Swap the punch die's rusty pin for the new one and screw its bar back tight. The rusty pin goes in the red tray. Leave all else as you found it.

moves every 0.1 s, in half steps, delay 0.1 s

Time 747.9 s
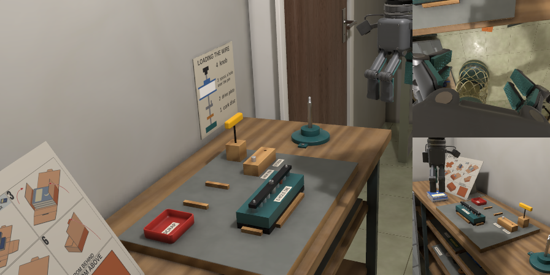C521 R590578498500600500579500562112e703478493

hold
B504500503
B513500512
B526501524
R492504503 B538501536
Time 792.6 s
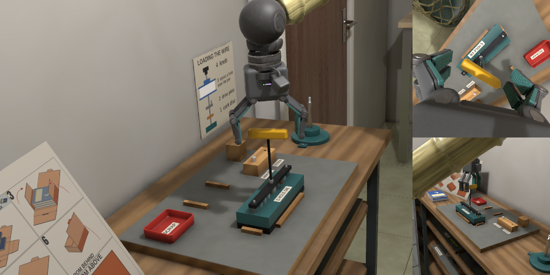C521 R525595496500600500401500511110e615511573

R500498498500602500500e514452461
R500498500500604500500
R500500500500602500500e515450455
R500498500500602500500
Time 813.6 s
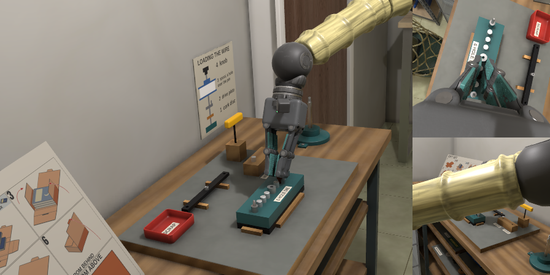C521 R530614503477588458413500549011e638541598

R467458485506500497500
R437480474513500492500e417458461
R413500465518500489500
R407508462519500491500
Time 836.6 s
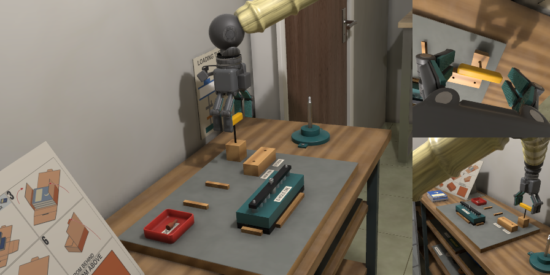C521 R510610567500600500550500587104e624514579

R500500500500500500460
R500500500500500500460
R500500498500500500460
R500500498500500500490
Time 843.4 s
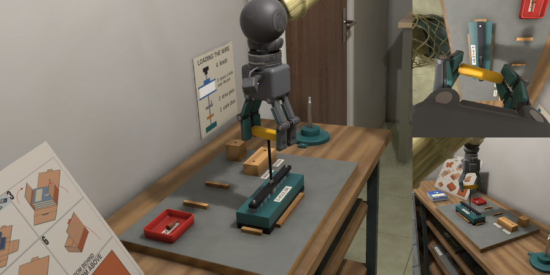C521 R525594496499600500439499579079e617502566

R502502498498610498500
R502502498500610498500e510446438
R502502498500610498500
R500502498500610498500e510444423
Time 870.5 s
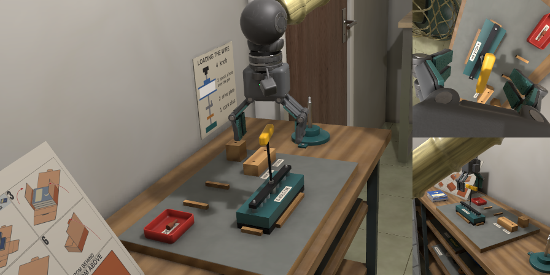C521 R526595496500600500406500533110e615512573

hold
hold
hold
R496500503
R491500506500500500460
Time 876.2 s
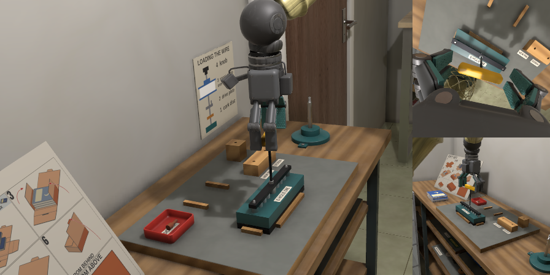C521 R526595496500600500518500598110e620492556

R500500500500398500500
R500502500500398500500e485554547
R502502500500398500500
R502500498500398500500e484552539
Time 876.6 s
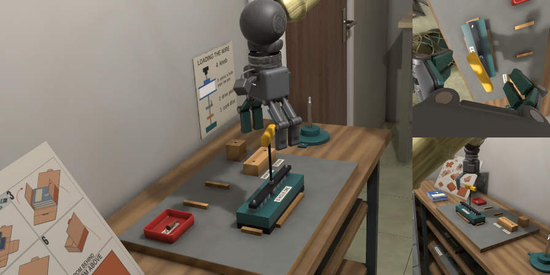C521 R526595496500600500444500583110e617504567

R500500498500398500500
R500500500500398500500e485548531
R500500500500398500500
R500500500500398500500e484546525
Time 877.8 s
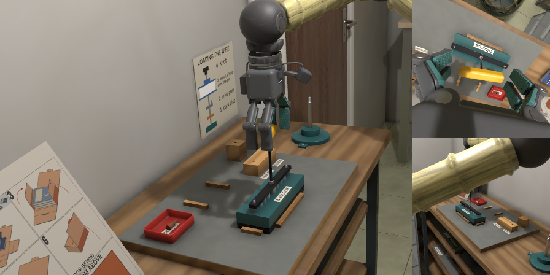C521 R526595496500600500463500407110e609531583

hold
hold
R500500498500500500460
R500500498500500500460
R500500500500500500460
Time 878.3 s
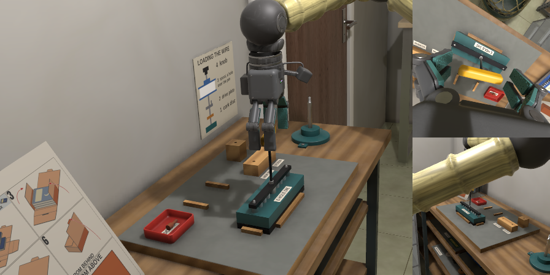C521 R526595496500600500467500406107e609531583

R500500500500500500460
R500500500500500500490
R500500500502500500490
R500500500502514500490e498500498
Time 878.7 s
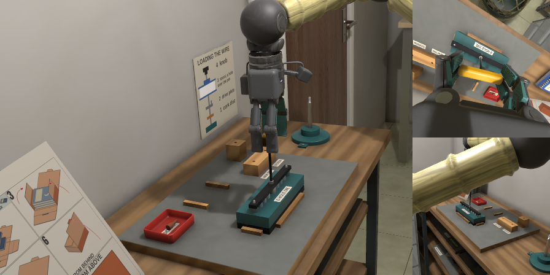C521 R526595496500600499467499406079e609531583

R500502500502538500500
R500502500500564500500
R500502500502586498500e508466485
R500502498502598498500
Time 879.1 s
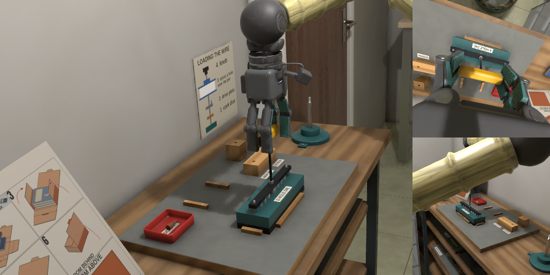C521 R526595496499600499443499418079e610528582

R498502498502602498500e509458478
R500502500502604498500
R500502500502602498500e510458476
R500502500502602498500
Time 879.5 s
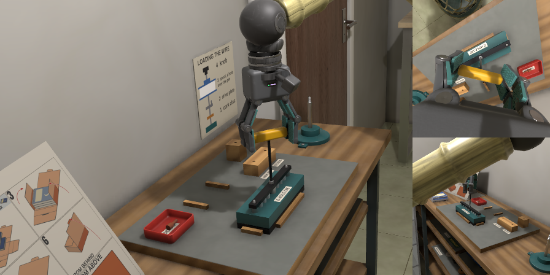C521 R525595496500600500402500480079e612519578

R500502500500602498500e509456470
R500502500500602498500
R500502500500602498500e511454466
R500502500502602498500
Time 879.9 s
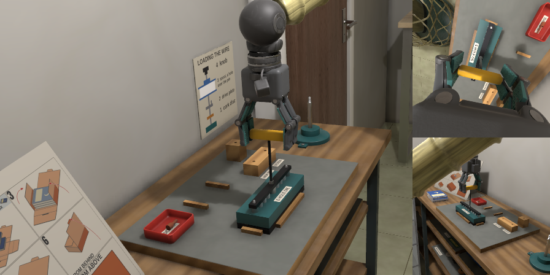C521 R525595496500600500416500554079e615509572

R500502500500602498500e512452460
R500502500500602500500
R500502500500602500500e512450451
R500502500502602500500
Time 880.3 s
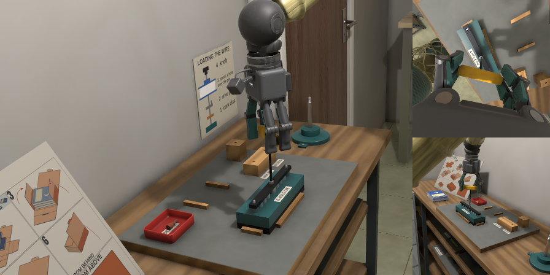C521 R525595496500600500478500598078e618498563

R500502500502600500500e511448442
R500502500500600500500
R500502500500602500500e511450431
R500500500500602500500
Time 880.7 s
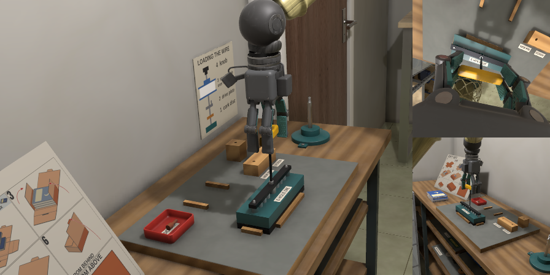C521 R525595496500600500552500585079e621487550

R502500500502602500500e509448418
R502500500502602500500
R502500500502604498500e505454404
R502500498500594498500
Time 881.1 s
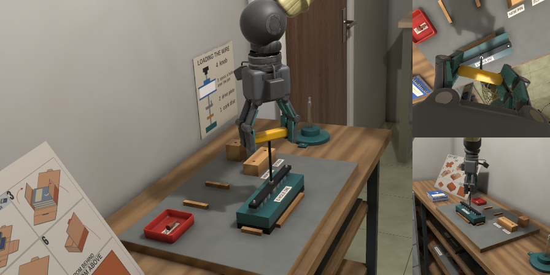C521 R525596496499600500597501525078e623476533

R502500498500578498500
R502500500500558500500e499478441
R500500500502536500500
R500500500500520500500
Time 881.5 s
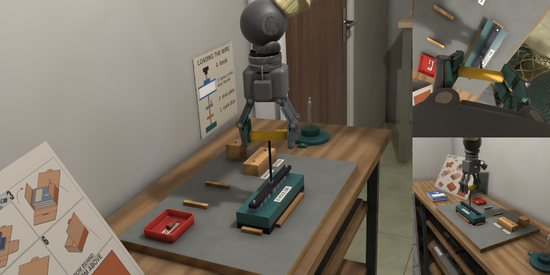C521 R526596496500600500595500469078e623470517

R502500500500510500500
hold
hold
hold
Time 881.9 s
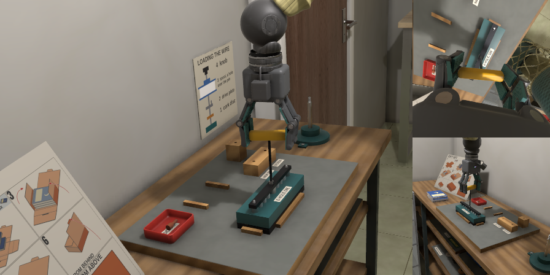C521 R526596496500600500592500462078e623469515

R500494500500492498500
R499486504500482500500
R498470512500484500500e515504528
R496464523500486500500e520506533
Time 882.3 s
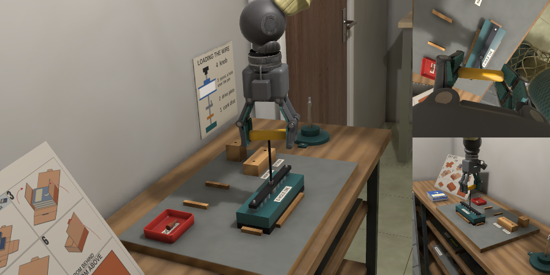C521 R526595497500600500595500468078e624470517

R488474551500472500500e513518557
R482488580500454500500e506532586
R477492599500446500500e504542599
R478494601500444500500e503548597
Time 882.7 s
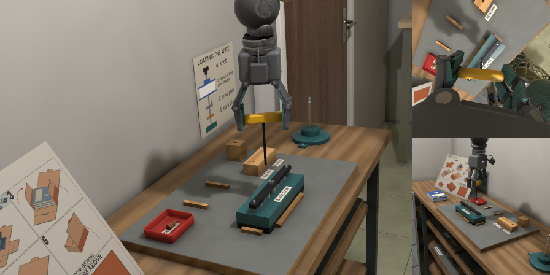C521 R523589507500600500599500490078e627473530

R477494599502444500500e504550590
R477496597502442500500e503550583
R477500599502442500500e502552579
R478504601502444502500e502554573
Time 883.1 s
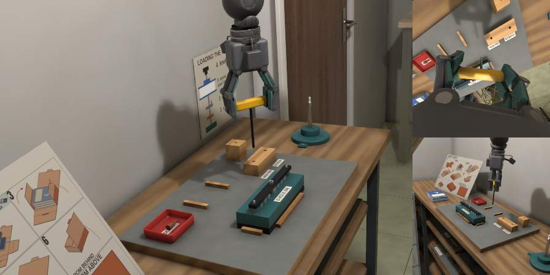C521 R518588529501600499595500532078e628485550

R477504599502444502500e501556567
R477506597502444500500e498556561
R479506595500446500500
R479508586500450502500
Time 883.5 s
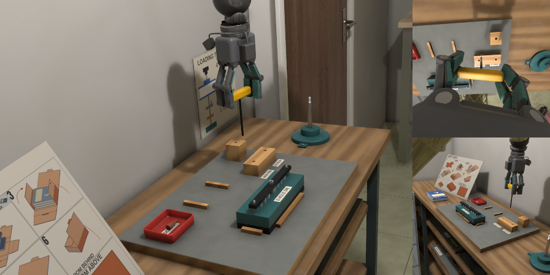C521 R514589551501600500572500569078e628497566

R485510561502464502500
R492512536502478500500
R494508513502490500500
hold
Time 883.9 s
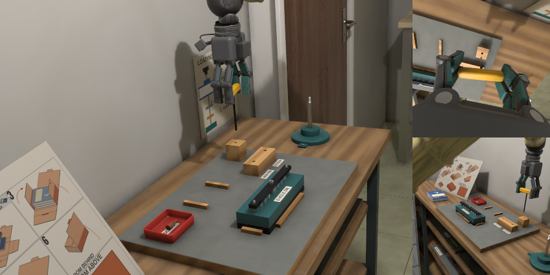C521 R510591566501600500550500586078e627505573

hold
hold
hold
hold
R500506498500508500500
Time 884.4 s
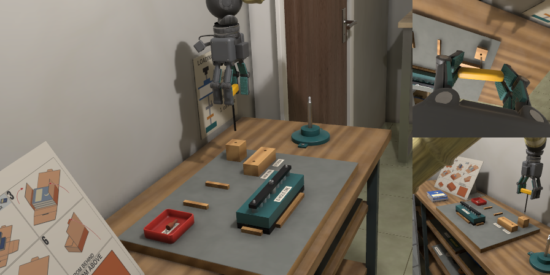C521 R510591566500600500549500587078e627505573

R500512498500518500500e498502500
R500516500500524500500
R500520500498524502500
R500522498500516502500
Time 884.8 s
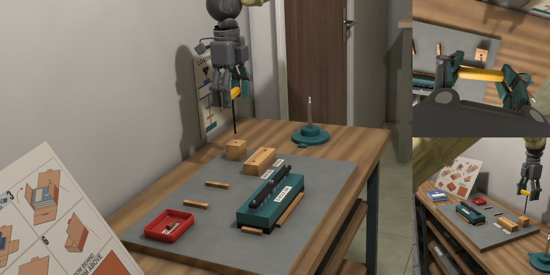C521 R510594566500600500559500581078e626505573

R500522498500506500500
R500516500
R500512500
R500508500
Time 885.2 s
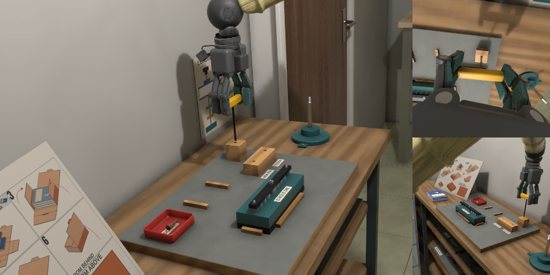C521 R510598566500600500565500576078e625505573

R500506498
R500506498
R500508500
hold
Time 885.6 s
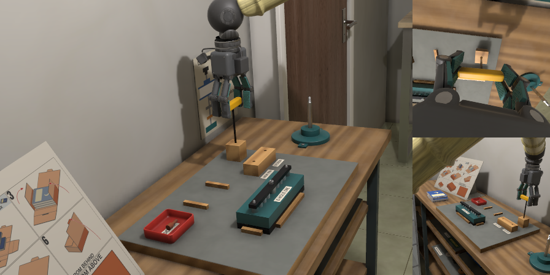C521 R510600566500600500564500576078e625506573

hold
hold
hold
hold
R500520498
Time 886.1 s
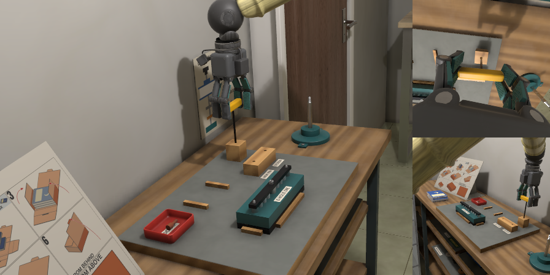C521 R510601566500600500564501576078e625506573

R500540498e491514509
R500548500e490518512
R500540500e491514508
R502522498e494508503
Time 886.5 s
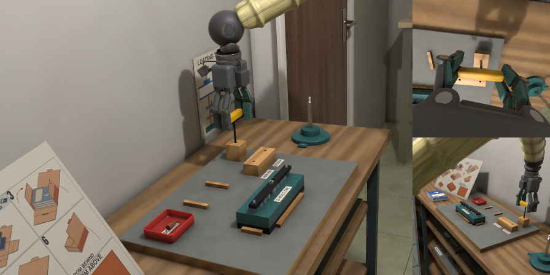C521 R510609566500600499564500576078e623508574

R500506498e498502502
hold
hold
R500502500500500500526
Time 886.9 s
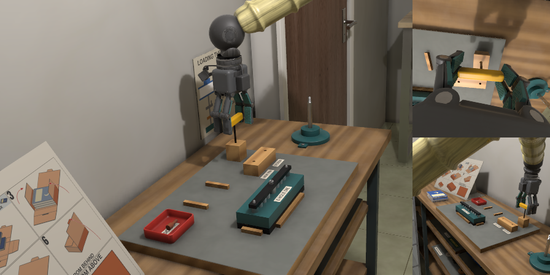C521 R510611566500600500564500576078e622509575

hold
hold
hold
R502494498
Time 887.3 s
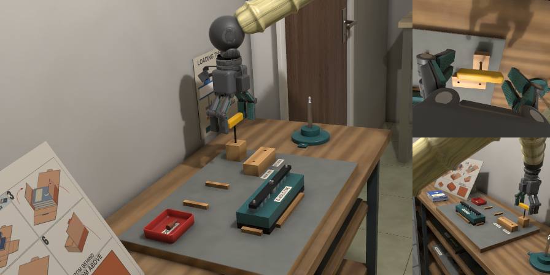C521 R510611566500600500564500576104e622509575

R500476498
R502454498500500500508
R504430489e520478489
R508416476e526472484
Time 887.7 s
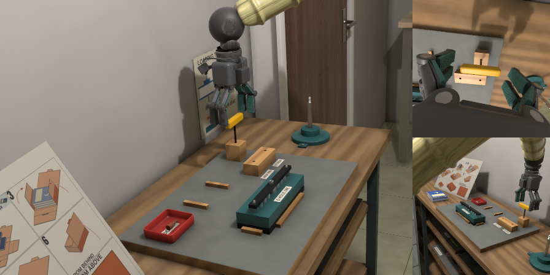C521 R510604566500600500564500576107e624507574

R516414461e529466479
R523424452e531464477
R521442456e523470482
R515460467e516480487
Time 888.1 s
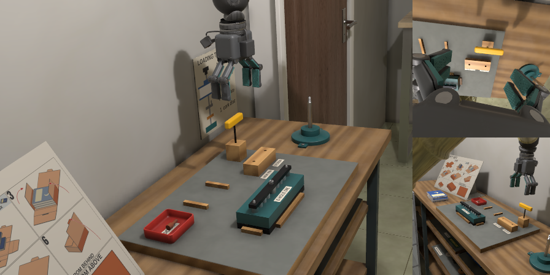C521 R514587558499600500564500576112e630500570

R506480485
R501496496
hold
hold
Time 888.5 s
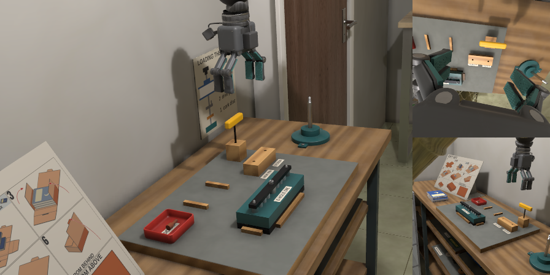C521 R515583555500600500564500576112e632498568

hold
hold
hold
hold
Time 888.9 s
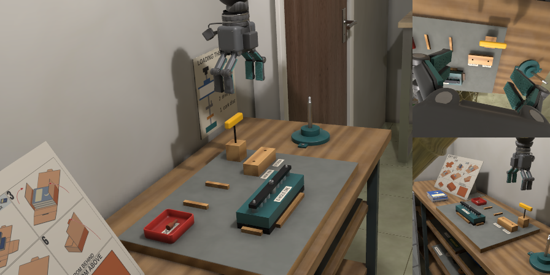C521 R515583555500600500564500576112e632498568

hold
hold
hold
hold
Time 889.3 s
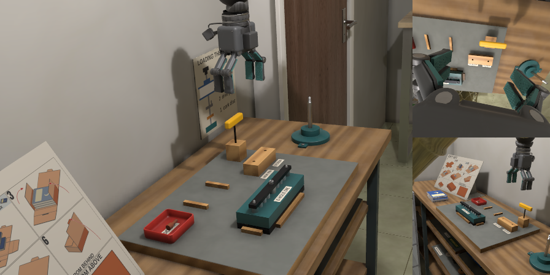C521 R515583555500600500564500576112e632498568

hold
hold
hold
hold
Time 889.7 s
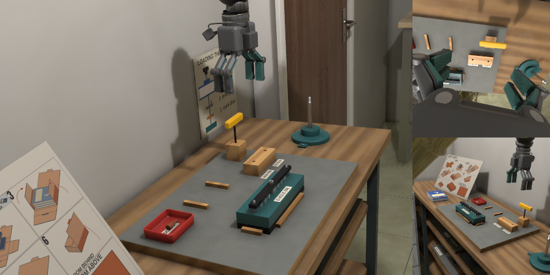C521 R515583555500600500564500576112e632498568

done
